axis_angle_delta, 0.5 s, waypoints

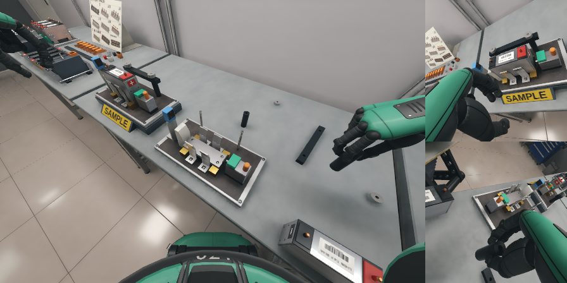R 300 -301 176, 1 -1 -100, 8 100 -1, 15, tips 15 31 124, 24 60 125, 6 62 126, -10 41 57, -22 41 51. L 494 437 274, 0 0 -100, -98 17 0, 36, tips 15 -21 124, 24 -72 125, 7 -72 126, -10 -40 66, -22 -39 59. Base. Head 0 45. Camera 136 0 435, 61 0 -79, 0 -100 0

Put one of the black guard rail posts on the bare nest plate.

right position: 2.0 3.4 0.5; rotation: 0.34 0.92 -0.19 0.1; gripper: 0.0; thumb: 0.1 1.6 -0.5; index: -0.1 -0.7 -0.2; middle: 0.0 -1.0 -0.4; ring: 0.0 0.1 -0.1; little: 0.0 0.0 0.0
left position: 0.0 0.0 0.0; gripper: 3.7; thumb: 0.0 0.0 0.0; index: 0.0 0.0 0.0; middle: 0.0 -0.1 0.0; ring: 0.0 0.0 0.0; little: 0.1 0.0 -0.1
base: 0.0 0.0 0.0
